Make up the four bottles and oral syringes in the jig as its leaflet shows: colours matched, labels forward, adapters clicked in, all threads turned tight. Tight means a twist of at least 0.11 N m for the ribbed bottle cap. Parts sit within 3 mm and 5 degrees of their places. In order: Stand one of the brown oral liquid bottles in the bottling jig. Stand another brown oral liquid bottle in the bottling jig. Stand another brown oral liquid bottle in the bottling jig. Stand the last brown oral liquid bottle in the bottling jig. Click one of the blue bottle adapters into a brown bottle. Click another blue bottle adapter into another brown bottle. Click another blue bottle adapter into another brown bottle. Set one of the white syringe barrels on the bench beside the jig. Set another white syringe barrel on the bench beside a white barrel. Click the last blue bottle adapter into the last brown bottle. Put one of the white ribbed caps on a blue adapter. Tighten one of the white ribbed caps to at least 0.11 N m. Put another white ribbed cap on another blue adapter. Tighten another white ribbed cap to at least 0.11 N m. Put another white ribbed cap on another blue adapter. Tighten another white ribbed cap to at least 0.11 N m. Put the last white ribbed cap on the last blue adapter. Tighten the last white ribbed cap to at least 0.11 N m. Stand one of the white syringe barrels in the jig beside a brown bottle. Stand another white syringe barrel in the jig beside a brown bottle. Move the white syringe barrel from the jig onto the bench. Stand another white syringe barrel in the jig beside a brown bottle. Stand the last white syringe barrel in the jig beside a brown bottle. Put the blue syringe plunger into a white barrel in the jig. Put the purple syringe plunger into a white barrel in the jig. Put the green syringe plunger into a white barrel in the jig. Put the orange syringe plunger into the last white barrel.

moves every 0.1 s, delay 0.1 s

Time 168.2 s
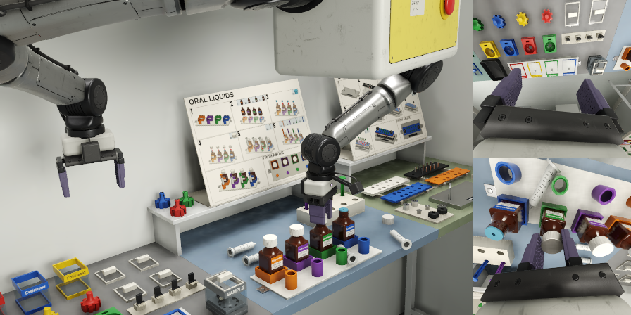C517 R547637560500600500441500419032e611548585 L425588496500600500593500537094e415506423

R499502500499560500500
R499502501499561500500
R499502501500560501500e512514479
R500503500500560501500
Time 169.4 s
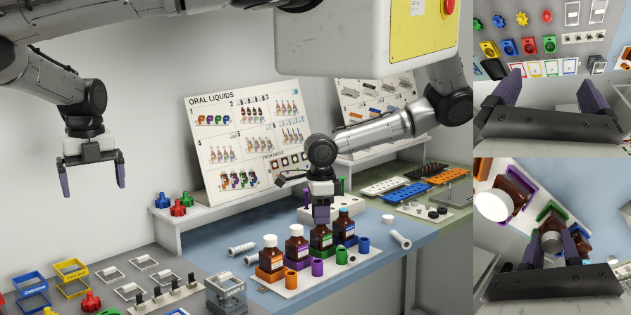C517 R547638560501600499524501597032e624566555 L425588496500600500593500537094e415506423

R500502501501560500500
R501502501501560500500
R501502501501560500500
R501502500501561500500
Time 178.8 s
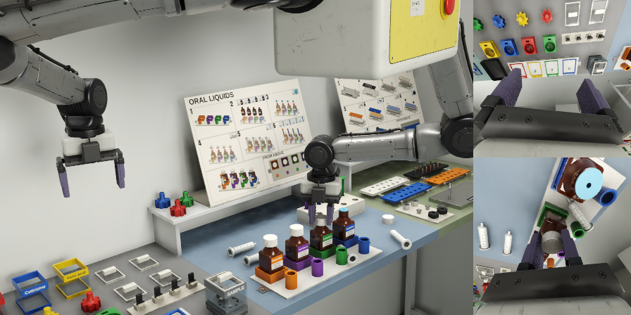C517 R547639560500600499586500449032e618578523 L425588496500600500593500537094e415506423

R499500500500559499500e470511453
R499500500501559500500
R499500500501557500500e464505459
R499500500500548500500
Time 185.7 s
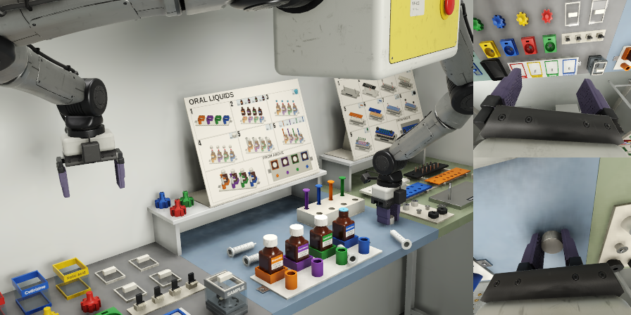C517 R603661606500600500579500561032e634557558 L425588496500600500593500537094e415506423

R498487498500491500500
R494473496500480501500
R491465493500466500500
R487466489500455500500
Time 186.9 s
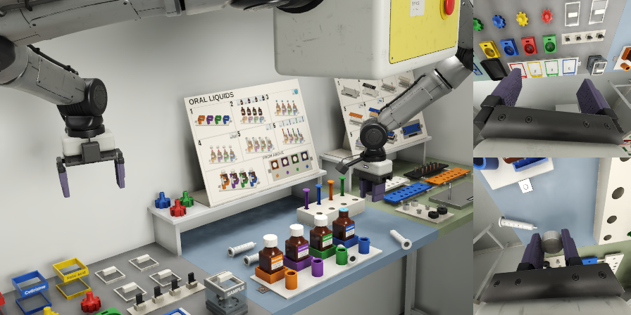C517 R585637591500600501430500572032e641534575 L425588496500600500593500537094e415506423

R477492482500450500500
R477492482500450500500e491503506
R477492481500450500500e491505505
R477492481500450500500
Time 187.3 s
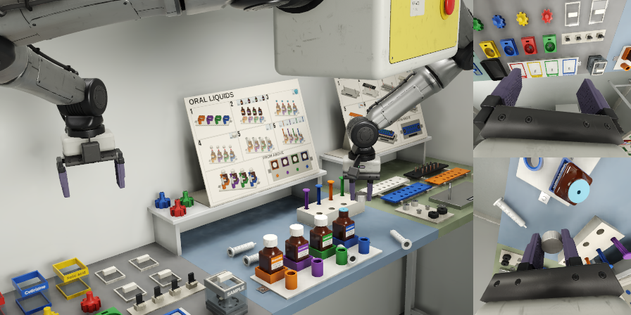C517 R575633583500600501400500504032e637535578 L425588496500600500593500537094e415506423

R477492482500450500500
R478494483500451500500
R483502485499458500500
R488508490499467500500
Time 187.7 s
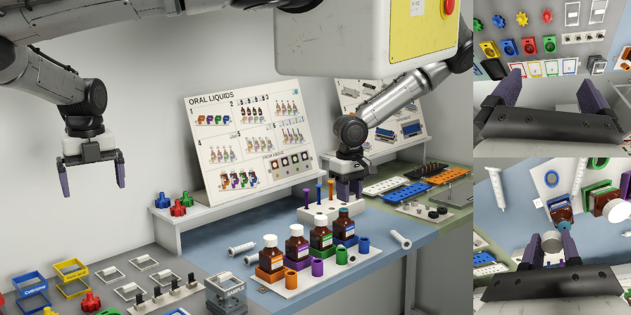C517 R566630575500600500422500437032e632538581 L425588496500600500593500537094e415506423

R494507495500482500500
R498503499500494500500
R500501500500499500500
R500500500
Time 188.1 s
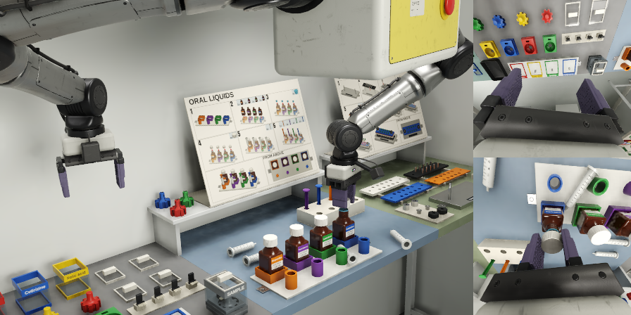C517 R564633573500600500439500421032e630539581 L425588496500600500593500537094e415506423

hold
hold
hold
R500503500
R501506500
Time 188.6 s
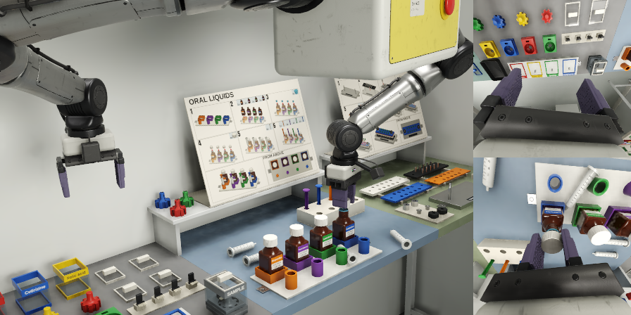C517 R564633573500600500439500421032e630539581 L425588496500600500593500537094e415506423

R500506499
R500505500
R500505500
R500505500
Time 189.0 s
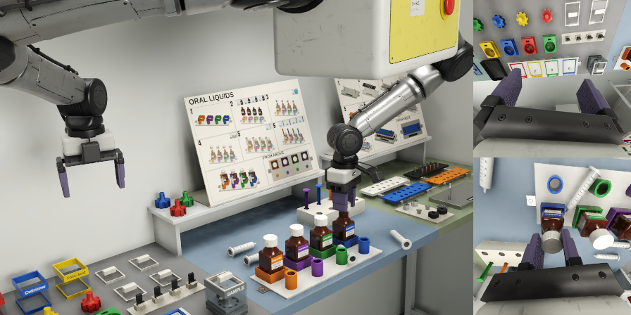C517 R564636573500600500439500421032e629541580 L425588496500600500593500537094e415506423

R500503500
hold
hold
R500502500
R500505500500504500500
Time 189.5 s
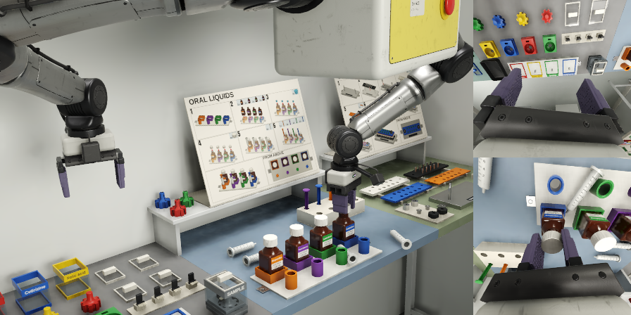C517 R564637573500600500439500421032e629542580 L425588496500600500593500537094e415506423

R500504500500524500500
R500502500500546500500e507510485
R500502500500558500500
R501502500500560500500
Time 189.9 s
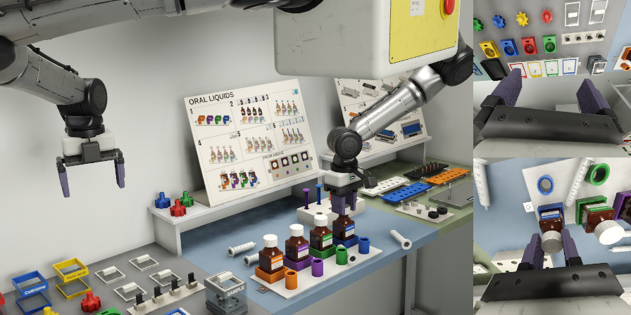C517 R564637573500600500416500446032e630544577 L425588496500600500593500537094e415506423

R501502501500561500500
R501502501500560500500e507516476
R501502501500561500500
R501502501500561500500
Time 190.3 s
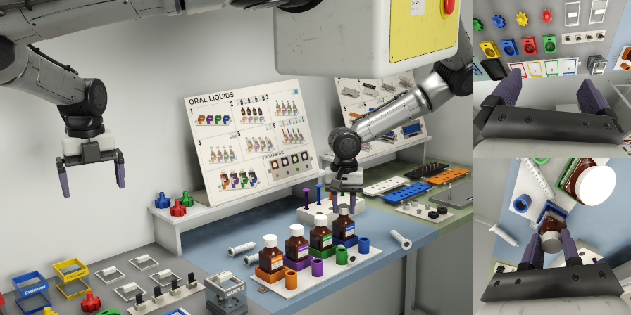C517 R564637573500600500405500530032e634549569 L425588496500600500593500537094e415506423

R501503501500560500500e504520467
R501503501500560500500
R501503500500560500500
R501503500500561500500
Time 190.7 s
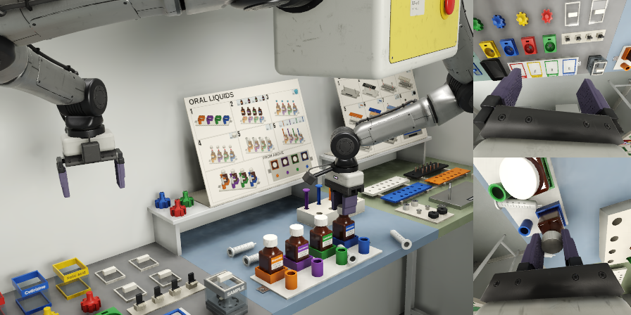C517 R564638573499600500473500596032e636559552 L425588496500600500593500537094e415506423

R501503500500561500500e491525454
R501502500500560500500
R501502500500560500500
R501503500500558500500
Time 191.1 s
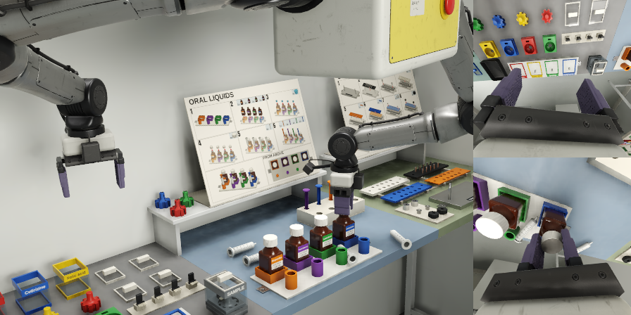C517 R564638573500600500558500582032e632569533 L425588496500600500593500537094e415506423

R502503500500544500500
R502502500500529500500
R502502500500522500500
R501503500500520499500
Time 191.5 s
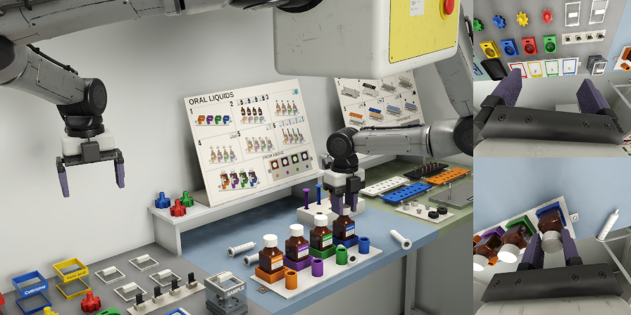C517 R564638573499600500592501540032e627574523 L425588496500600500593500537094e415506423

R501503499500520499500
R501502499500523500500
R501502499500537500500
R501502500500551500500
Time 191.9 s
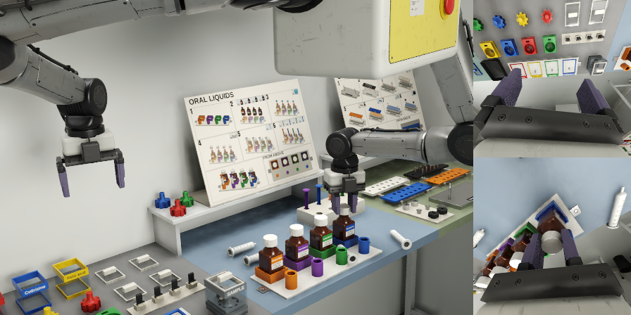C517 R564638573499600500600501504032e619578513 L425588496500600500593500537094e415506423

R500503500500558499500
R500503500500560500500
R500502500500561500500
R500502500500560500500
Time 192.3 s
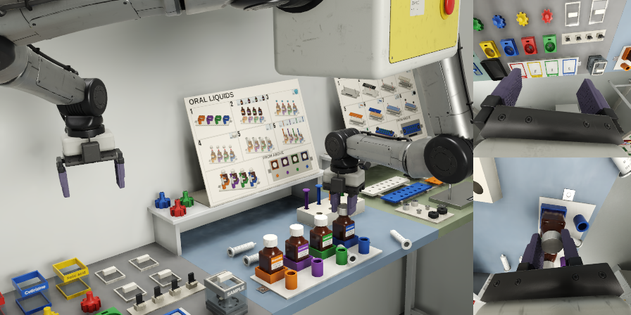C517 R564638573500600500577500436032e604581502 L425588496500600500593500537094e415506423

R500502500500560500500e449501481
R500503500500561500500e472500490
R500502500500561500500e490500497
R501502500500559500500e496500498
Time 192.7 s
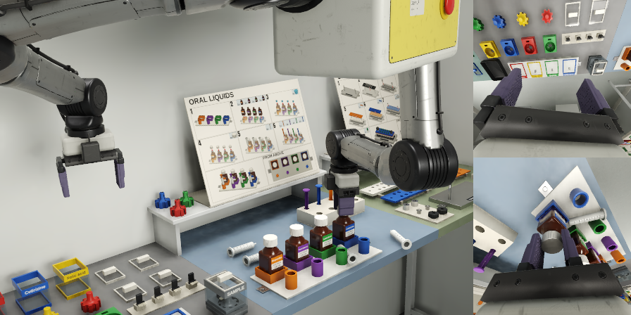C517 R564638572500600500488500401032e585582494 L425588496500600500593500537094e415506423

R500502500500556500500e499500500
R500502500500549500500e500500500
R500502500500530500500
R500502500500511500500e500500500
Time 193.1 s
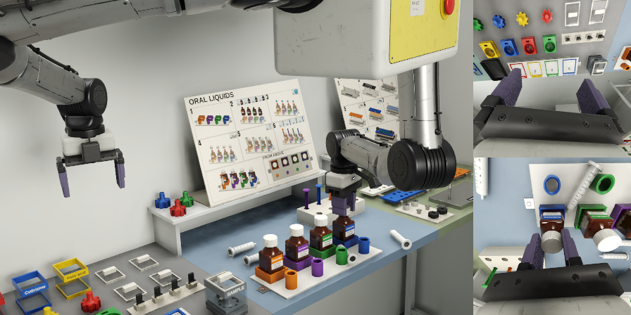C517 R564638572500600500423500436032e584582494 L425588496500600500593500537094e415506423

hold
hold
R500500500
hold
hold
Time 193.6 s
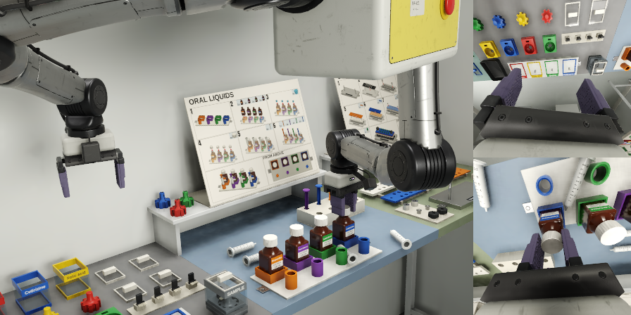C517 R564638572500600500421500439032e585582494 L425588496500600500593500537094e415506423

hold
R500500500500500500510
hold
hold
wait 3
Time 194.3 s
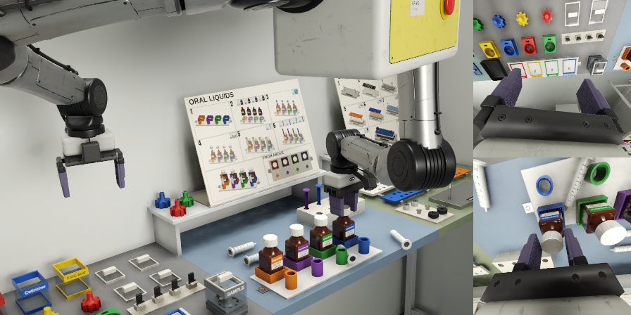C517 R564638572500600500421500439042e585582494 L425588496500600500593500537094e415506423

R500500500500499500500
R500500500500481500500
R500500501501459500500e537500511
R502500500501446500500
R502500500500443500500e551496522
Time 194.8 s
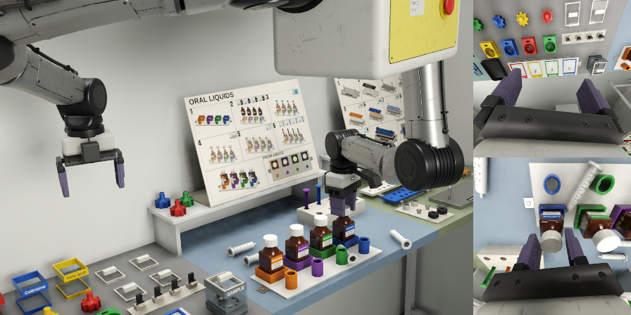C517 R564638573500600500450501413042e597582499 L425588496500600500593500537094e415506423

R500500500500442500500
R500500500500443500500
R500500499499443500500e545488534
R500500499499443500500
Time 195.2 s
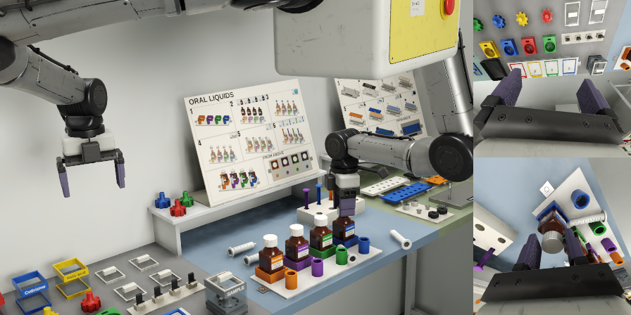C517 R564638572500600500533500405042e617579512 L425588496500600500593500537094e415506423

R501500501500443501500
R501500500500443501500
R501500500500444500500e528479544
R500500501500443500500
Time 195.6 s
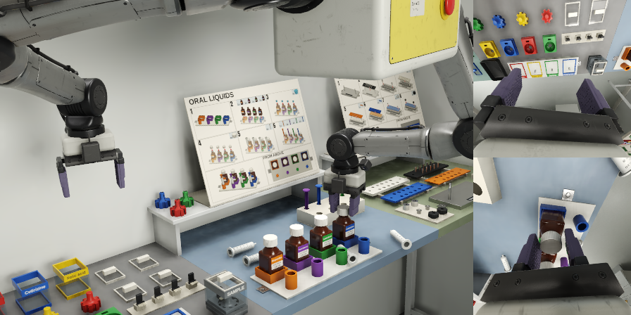C517 R564638572500600500592500462042e630571529 L425588496500600500593500537094e415506423

R500500501500443500500
R500500501500443500500
R500499501500443500500
R500499501500443500500
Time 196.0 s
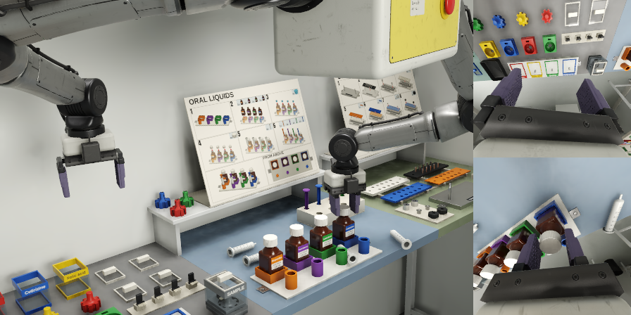C517 R564638572500600501590500545042e636561548 L425588496500600500593500537094e415506423

R500500501499444500500
R500500500499444500500
R499500500500443500500
R499500500500443500500
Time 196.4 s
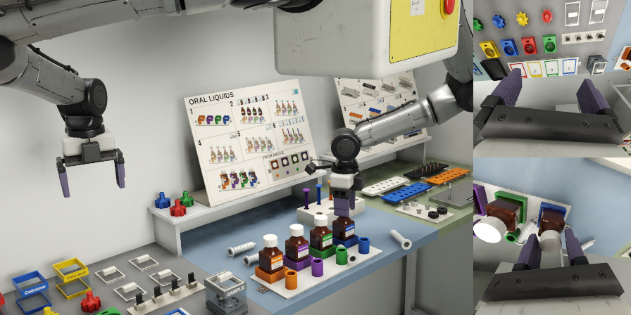C517 R564638573500600500536500593042e636555560 L425588496500600500593500537094e415506423

R499500500500443500500
R500499501500443500500
R500499500500443500500
R499500500500443500500
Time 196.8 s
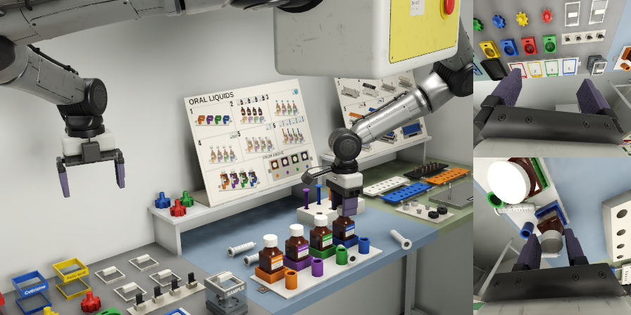C517 R564638573500600500445500584042e632546574 L425588496500600500593500537094e415506423

R499500500500442500500
R500500500500443500500
R500500500500443500500
R500500499500443500500
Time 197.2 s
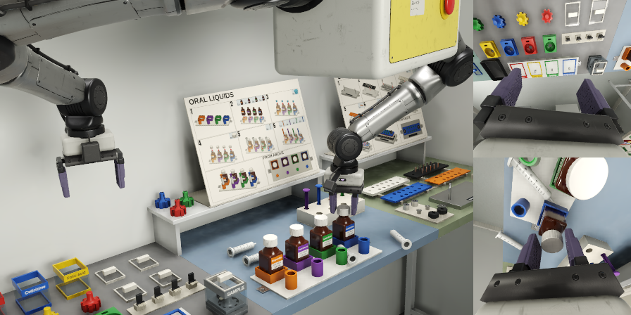C517 R564638573500600500401500514042e628542580 L425588496500600500593500537094e415506423

R500500499500443500500
R499500500500442500500
R500500500500443500500
R500500500500444500460
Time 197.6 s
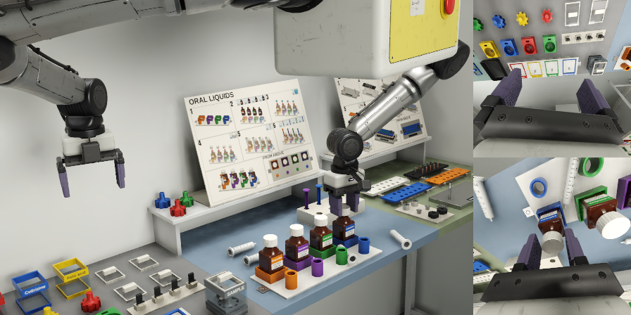C517 R564638573500600500424500435042e624539585 L425588496500600500593500537094e415506423

R500500499500462500460
R500500500500485500460
hold
R500500500500500500463
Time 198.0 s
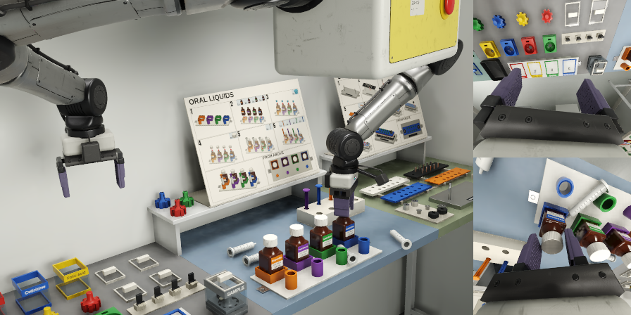C517 R564638572500600500460500408037e623537587 L425588496500600500593500537094e415506423

hold
hold
hold
R499500500500524500500e505505494
R499500501500549500500
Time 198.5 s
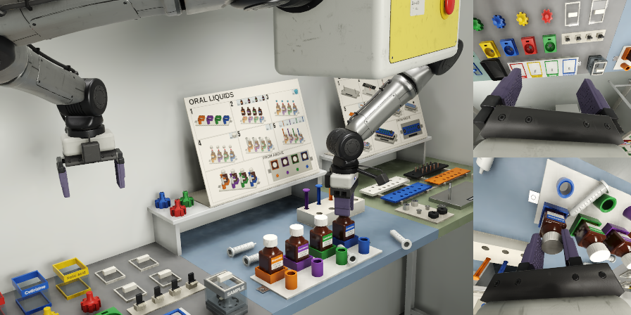C517 R564638572500600500456500410032e624538586 L425588496500600500593500537094e415506423

R500500501500559500500
R500500501500559500500
R500500501500560500500
R500500501500560500500
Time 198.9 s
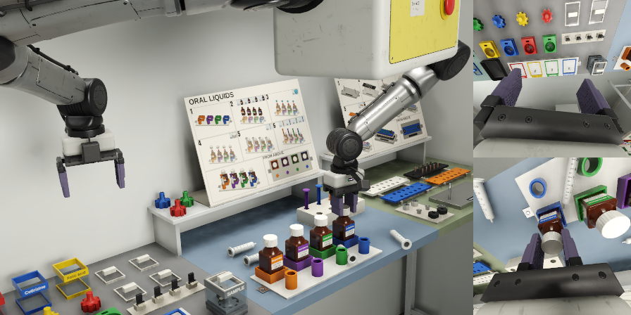C517 R564638572500600500407500464032e626541582 L425588496500600500593500537094e415506423

R501500501500560500500
R501500501501559500500
R501500501501560499500e509512481
R501500501500560499500
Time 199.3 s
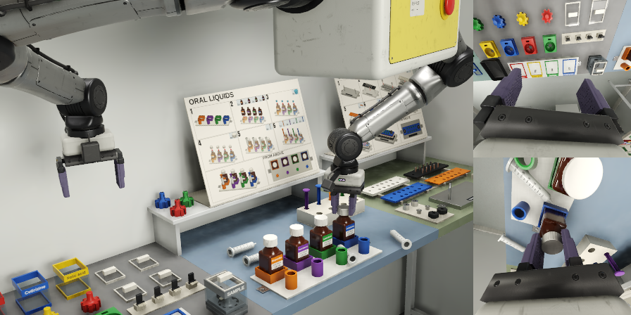C517 R564638572499600500419499558032e631546575 L425588496500600500593500537094e415506423

R501500501500560499500
R502500501500559499500
R502500500500559499500
R502500500500560499500e506518469
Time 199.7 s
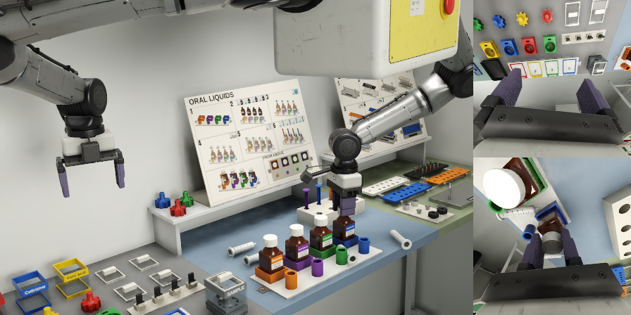C517 R564638573499600499494501600032e635552565 L425588496500600500593500537094e415506423

R501500500500560499500
R501501500500560499500
R500500500501559500500
R500500500501559500500
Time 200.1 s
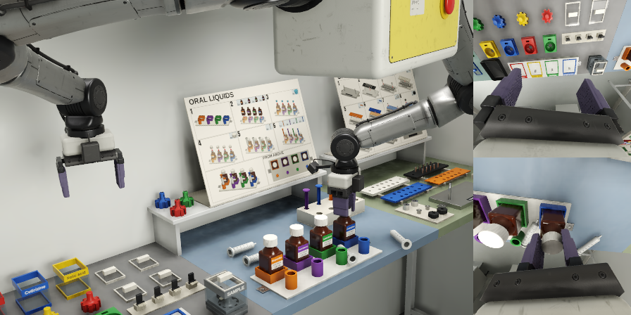C517 R564639572500600499573501568032e636560550 L425588496500600500593500537094e415506423

R500500500500559500500
R500500501500559500500
R500500500500560499500
R500500500500559499500
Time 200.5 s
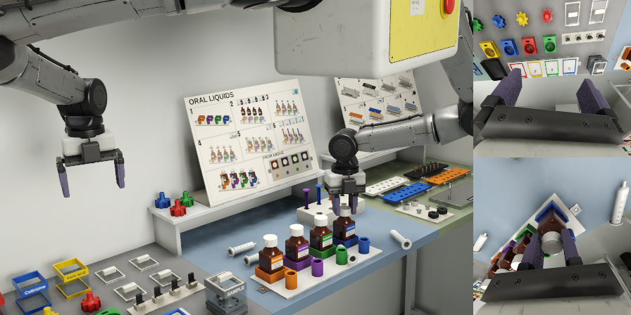C517 R564639572499600500599501487032e631570531 L425588496500600500593500537094e415506423

R500500500500559500500
R500500501500560500500
R499500501500560500500e463517462
R499500501500559499500
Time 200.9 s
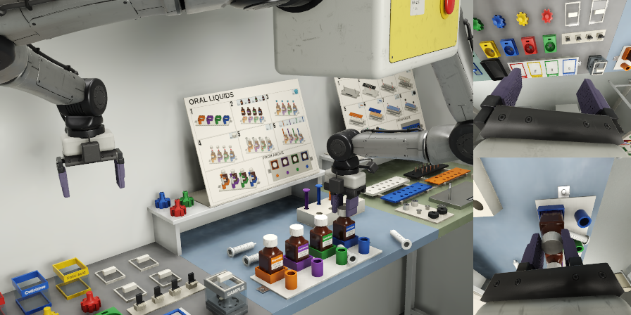C517 R564639572499600500552500415032e617578512 L425588496500600500593500537094e415506423

R500500501500559499500
R500500500500557499500e454508471
R500500501501548500500
R500500501500536500500
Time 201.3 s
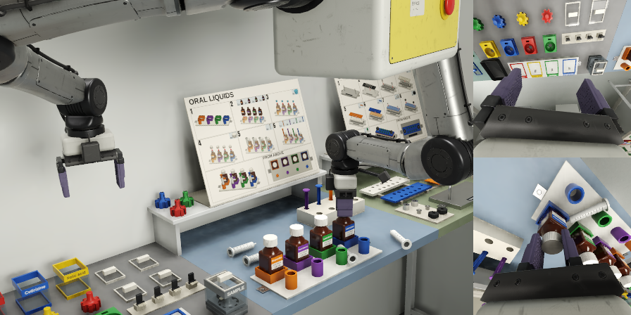C517 R564639572500600500471500404032e599582500 L425588496500600500593500537094e415506423

R500500501500521500500
hold
hold
R500500501500503500514
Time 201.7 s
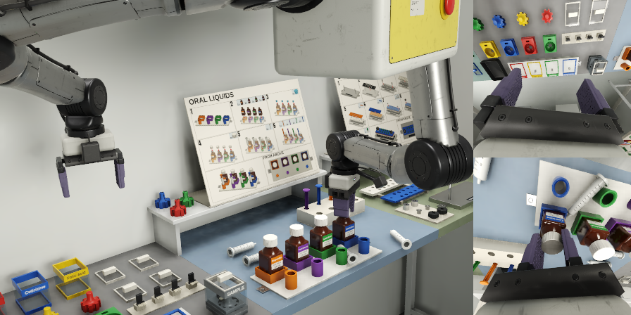C517 R564639572500600500450499414032e595582497 L425588496500600500593500537094e415506423

hold
hold
hold
R499500500
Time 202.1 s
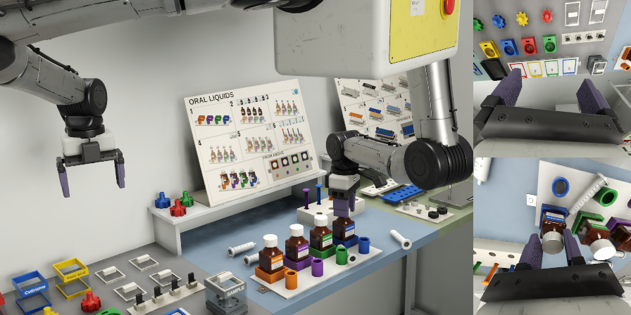C517 R564639572500600500448500414041e594582497 L425588496500600500593500537094e415506423

hold
hold
hold
R495484499499496498487
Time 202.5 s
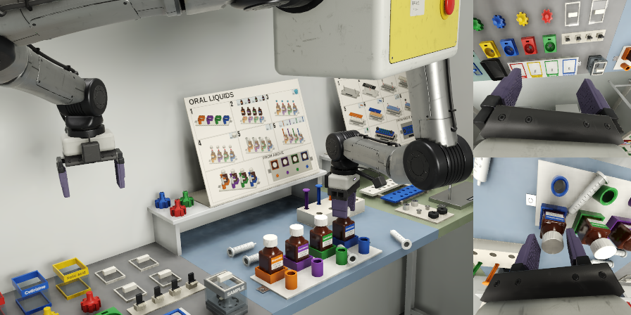C517 R564639572500600500447499415046e594582497 L425588496500600500593500537094e415506423

R488471497498491496500e502501505
R470477492497482492500e497503512
R454491486495474488500e488504519
R445498483495471486500e480505523
